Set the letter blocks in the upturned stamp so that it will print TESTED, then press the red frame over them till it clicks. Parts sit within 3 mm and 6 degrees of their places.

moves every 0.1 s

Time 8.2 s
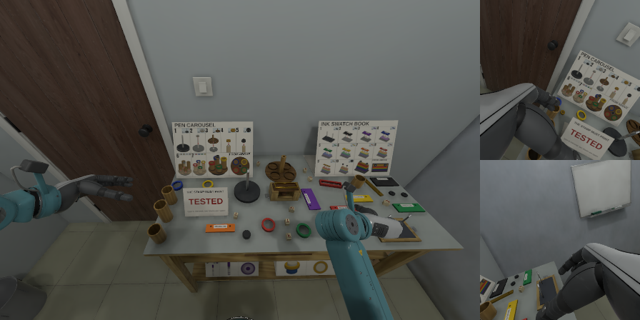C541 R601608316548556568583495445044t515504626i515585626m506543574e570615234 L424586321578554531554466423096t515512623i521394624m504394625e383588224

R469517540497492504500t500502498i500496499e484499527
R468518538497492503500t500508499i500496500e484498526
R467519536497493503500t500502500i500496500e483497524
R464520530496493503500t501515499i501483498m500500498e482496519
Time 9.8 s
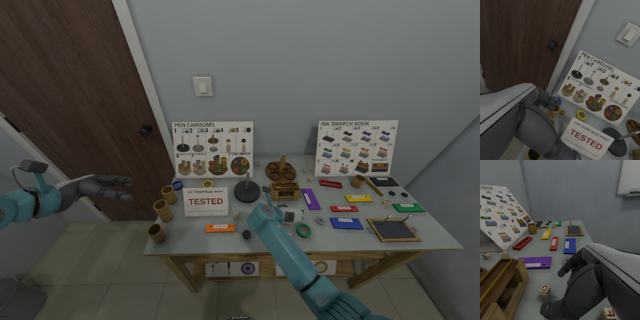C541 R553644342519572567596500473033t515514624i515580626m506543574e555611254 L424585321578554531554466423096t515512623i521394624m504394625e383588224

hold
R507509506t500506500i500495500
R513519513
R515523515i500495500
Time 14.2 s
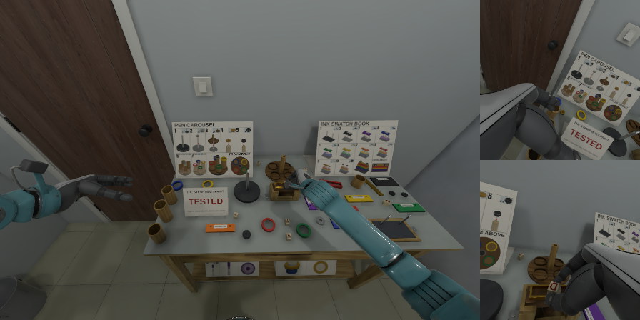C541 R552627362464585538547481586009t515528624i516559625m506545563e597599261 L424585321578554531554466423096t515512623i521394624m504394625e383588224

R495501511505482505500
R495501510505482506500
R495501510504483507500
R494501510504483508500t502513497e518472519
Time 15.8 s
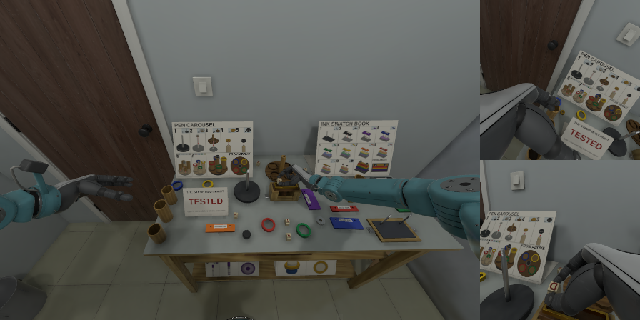C541 R547630371430569519499473596009t516528624i516559625m506545563e605560289 L424585321578554531554466423096t515512623i521394624m504394625e383588224

hold
hold
hold
R500501499
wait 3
R499501501499500500500
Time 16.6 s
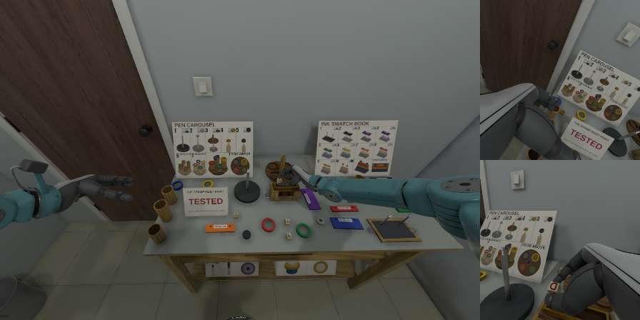C541 R547631370430569518499474596009t516528624i516559625m506545563e605560289 L424585321578554531554466423096t515512623i521394624m504394625e383588224

R499502502499501500500
R499504502
R499505501
R499506500
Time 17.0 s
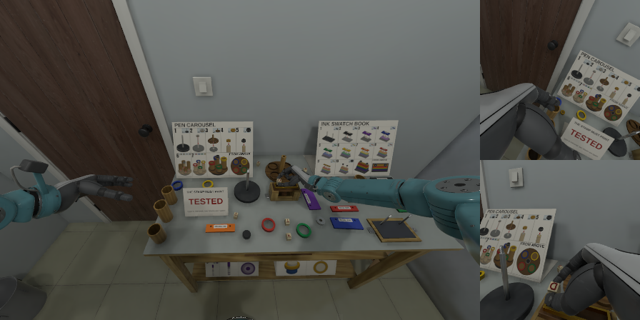C541 R547632371430569518500474597009t516528624i516559625m506545563e603561289 L424585321578554531554466423096t515512623i521394624m504394625e383588224

R500506500
R500506500
R500505500
R500504500498500500500
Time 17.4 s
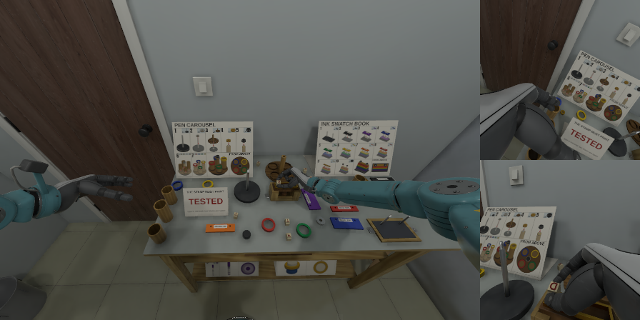C541 R547635371430569518500474597009t516528624i516559625m506545563e602562290 L424585321578554531554466423096t515512623i521394624m504394625e383588224

R500502499496500500500
R499500500493500500500
R499501501490500500500
R499502502488500499500
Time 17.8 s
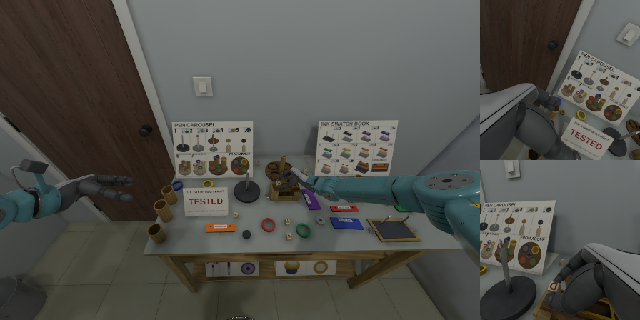C541 R546635371430570513500482598009t516528624i516560626m506545563e600559292 L424585321578554531554466423096t515512623i521394624m504394625e383588224

R499502503486500499500e483485514
R499502504489500499500
R499503503492500500500
R499502502
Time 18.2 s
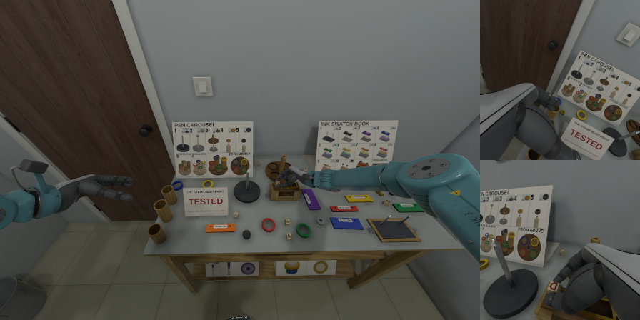C541 R546637371431572500500500600009t516528624i516560626m506545563e593555297 L424585321578554531554466423096t515512623i521394624m504394625e383588224

hold
R500500500500501499500
R500500500
R500500500500500500500
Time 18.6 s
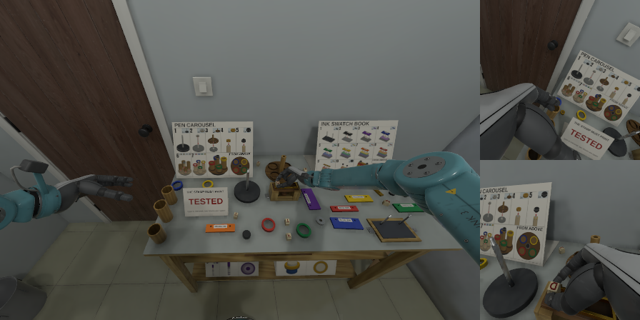C541 R546637372431572500501501600009t516528624i516560626m506545563e593554298 L424585321578554531554466423096t515512623i521394624m504394625e383588224

hold
hold
Rt501508498i500492498
R500501500t500501500i500499500e502504498
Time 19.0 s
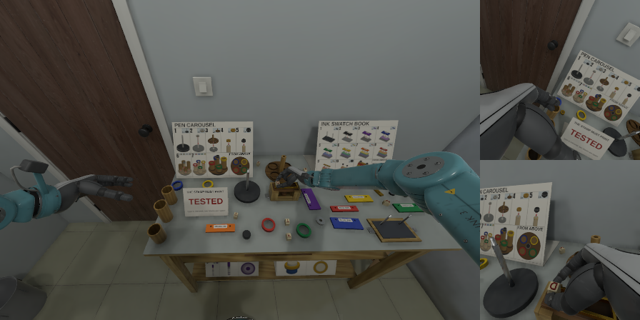C541 R546637372431572500500501600009t516528624i516560626m507545562e592555298 L424585321578554531554466423096t515512623i521394624m504394625e383588224

Rt500499500i500501500
Rt500498500i501501500
Rt500498500i500502500
R500500500t500498500i500502500
Rt500494500i500509500m500499503
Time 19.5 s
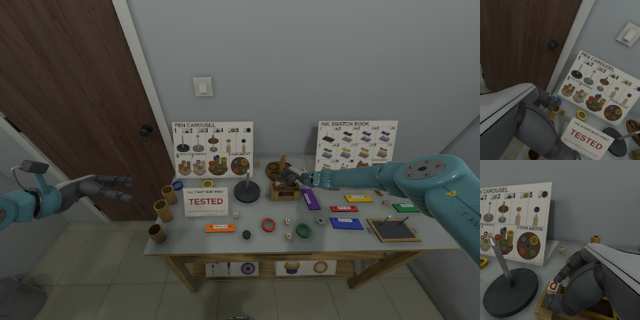C541 R546637372431572500500501600013t516525624i516562626m507545562e593556297 L424586321578554531554466423096t515512623i521394624m504394625e383588224

Rt500489500i500514500m500499504
Rt500487500i499516500m500498507
Rt500492500i499510499m500499507
Rt500497500m500500506
